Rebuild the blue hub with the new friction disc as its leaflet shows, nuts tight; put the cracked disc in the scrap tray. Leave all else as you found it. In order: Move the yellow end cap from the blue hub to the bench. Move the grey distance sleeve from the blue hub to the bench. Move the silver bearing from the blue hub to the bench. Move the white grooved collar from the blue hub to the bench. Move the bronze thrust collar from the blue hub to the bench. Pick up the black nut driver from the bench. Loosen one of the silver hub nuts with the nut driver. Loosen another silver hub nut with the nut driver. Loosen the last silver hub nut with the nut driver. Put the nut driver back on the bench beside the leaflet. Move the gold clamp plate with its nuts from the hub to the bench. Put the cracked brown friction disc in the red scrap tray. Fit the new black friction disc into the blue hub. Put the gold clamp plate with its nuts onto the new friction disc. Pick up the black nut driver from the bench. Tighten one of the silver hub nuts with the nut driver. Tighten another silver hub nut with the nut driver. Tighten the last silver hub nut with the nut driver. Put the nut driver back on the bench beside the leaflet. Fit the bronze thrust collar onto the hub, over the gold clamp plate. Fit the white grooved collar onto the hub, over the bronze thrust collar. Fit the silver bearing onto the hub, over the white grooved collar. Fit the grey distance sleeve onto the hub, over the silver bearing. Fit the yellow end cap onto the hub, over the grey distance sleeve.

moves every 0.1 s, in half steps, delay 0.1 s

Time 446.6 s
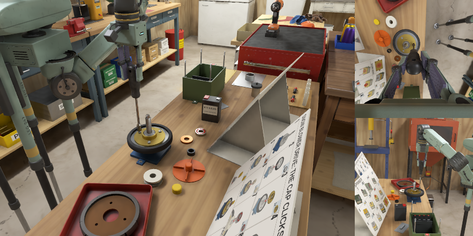C531 R464572427499600500413499549031e455548509

R499500501500384500500e500502503
R499500501500384500500e501504501
R501500501501386499500e501502501
R501500501501384499500e499498501
R499500501500386500500e497500503
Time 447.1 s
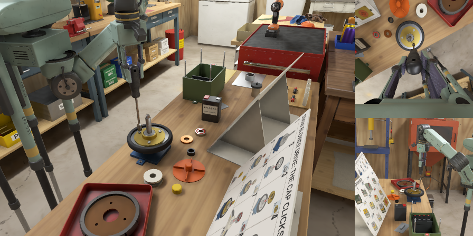C531 R464572427500600500422500438031e454548510

R499498501500384500500e497500503
R499498501500386500500e499498501
R499500501500384500500e503502500
R499500501500384500500e504504498
R500500500500386500500e500500497
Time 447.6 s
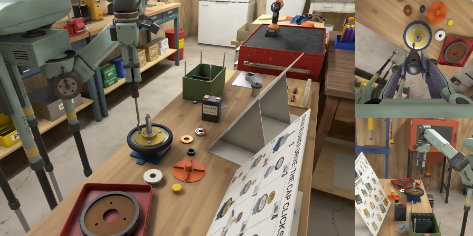C531 R464572428501600499518499402031e454548510

R499498499500382500500e489486501
R497498500501382501500e485482502
R499500501500394500500e493492502
R500510500500434500500
R500516500500476500500e502506504
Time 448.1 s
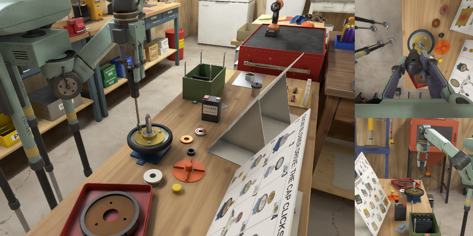C531 R464572428501600500593499464031e452545510

R499512499e506508503
hold
R500506500
hold
R500506500499504501500
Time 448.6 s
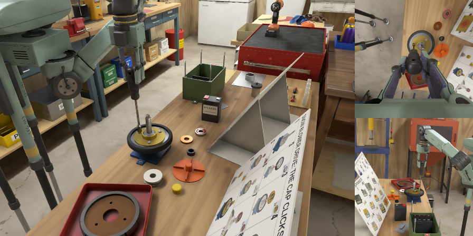C531 R464574428501600500595499468031e452546511

R501506499499524501500
R501506499500546500500
R501506499499554501500
R503506500499558501500
R503506500499558501500e532540488
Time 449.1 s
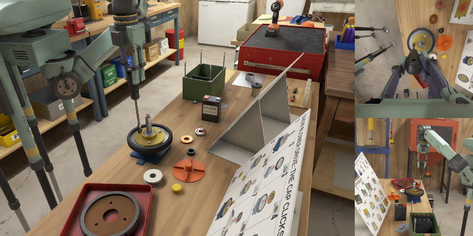C531 R464574428501600500580499440031e456550510

R501506499500558500500
R500506500500558500500e519526491
R500506500500558500500e510514498
R501506501499556501500e504508501
R503506500501556501500e501504501
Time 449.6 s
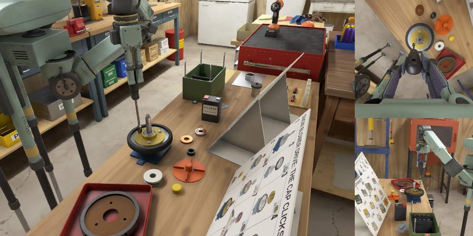C531 R464574428501600499539499408031e461556507

R501506499501556501500e501502499
R500506497500558500500e503504500
R500506497500558500500e503504500
R501506499499558501500e503504500
R504506498499558501500e501504501
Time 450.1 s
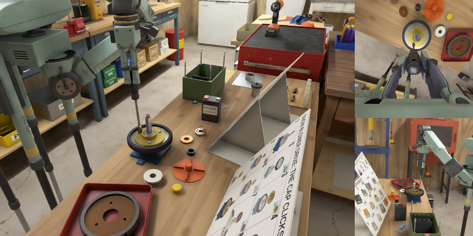C531 R464574427501600499488500401031e462557507

R504506498499558501500e501504501
R503506500500558500500e501504501
R503506500500556500500e500504503
R501506501500558500500e500502503
R501506501500558500500e499502504
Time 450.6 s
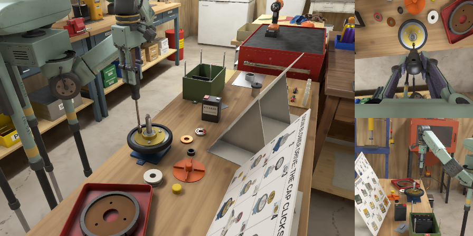C531 R464574427499600499440499420031e462557507

R501506501500558500500e500502503
R499506501501558499500e500502503
R499506501501556499500e501502501
R499506501500558500500e500500500
R500506500501558501500e500500500
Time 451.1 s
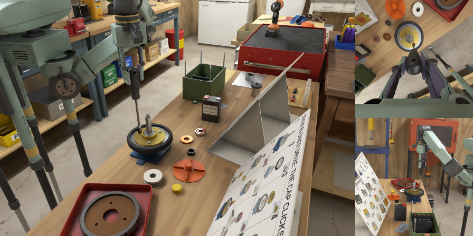C531 R464574427500600499408499460031e462557507

R499506499503556500500e500500497
R500506497501558501500e501500496
R500506497501558501500e503500497
R500506497501558501500e503500497
R500506497500558500500e501502499
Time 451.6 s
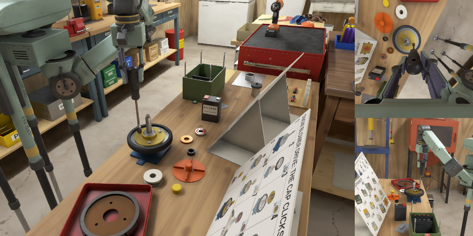C531 R464574427499600500400499506031e461556506

R501506499500558500500e501502499
R501506499499558501500e501502499
R503506500499558501500e501502501
R503506500500558500500e501502501
R503506500500558500500e500502503
